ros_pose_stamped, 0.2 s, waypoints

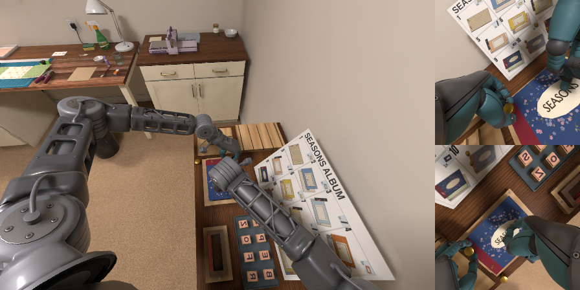R 422 274 72, 37 75 -55, -24 -49 -83, 0, tips 33 78 94, 29 110 122, 5 40 64, -10 37 58. L 512 307 31, 0 1 -100, -71 70 1, 19, tips 15 -29 124, 24 -63 126, 6 -64 126, -10 -40 66. Base. Head 48 55. Camera 209 54 686, 39 43 -82, 74 -67 0
right_pose: {position: {x: 0.4216, y: 0.2744, z: 0.0725}, orientation: {x: -0.858, y: 0.200, z: -0.108, w: 0.461}}
right_gripper: {position: 0.0000}
right_thumb: {thumb_x: 0.0328, thumb_y: 0.0782, thumb_z: 0.0941}
right_index: {index_x: 0.0289, index_y: 0.1097, index_z: 0.1216}
right_middle: {middle_x: 0.0054, middle_y: 0.0404, middle_z: 0.0643}
right_ring: {ring_x: -0.0103, ring_y: 0.0375, ring_z: 0.0585}
left_pose: {position: {x: 0.5116, y: 0.3069, z: 0.0315}, orientation: {x: -0.384, y: 0.923, z: 0.003, w: 0.001}}
left_gripper: {position: 0.0190}
left_thumb: {thumb_x: 0.0147, thumb_y: -0.0293, thumb_z: 0.1245}
left_index: {index_x: 0.0240, index_y: -0.0628, index_z: 0.1256}
left_middle: {middle_x: 0.0061, middle_y: -0.0638, middle_z: 0.1262}
left_ring: {ring_x: -0.0097, ring_y: -0.0401, ring_z: 0.0657}
base: {forward: 0.0000, left: 0.0000, turn_left: 0.000}
head: {pan: 0.832, tilt: 0.953}

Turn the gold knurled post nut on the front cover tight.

right_pose: {position: {x: 0.4214, y: 0.2739, z: 0.0682}, orientation: {x: -0.855, y: 0.202, z: -0.108, w: 0.465}}
right_thumb: {thumb_x: 0.0328, thumb_y: 0.0781, thumb_z: 0.0940}
right_index: {index_x: 0.0297, index_y: 0.1180, index_z: 0.1174}
right_middle: {middle_x: 0.0053, middle_y: 0.0408, middle_z: 0.0640}
right_ring: {ring_x: -0.0099, ring_y: 0.0375, ring_z: 0.0590}
left_gripper: {position: 0.0022}
left_thumb: {thumb_x: 0.0168, thumb_y: -0.0433, thumb_z: 0.1205}
left_index: {index_x: 0.0230, index_y: -0.0558, index_z: 0.1236}
left_middle: {middle_x: 0.0061, middle_y: -0.0558, middle_z: 0.1222}
left_ring: {ring_x: -0.0097, ring_y: -0.0401, ring_z: 0.0627}
